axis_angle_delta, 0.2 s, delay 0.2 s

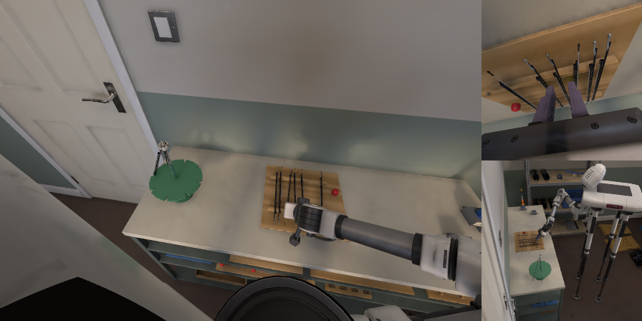R 655 46 60, 55 20 -81, -33 94 1, 22. Base. Head 30 47. Camera 239 40 709, 59 34 -73, 50 -87 0

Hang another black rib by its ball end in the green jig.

position: 0.1 -0.1 -0.1; rotation: -0.26 -0.39 0.88 1.2
base: 0.0 0.0 0.0
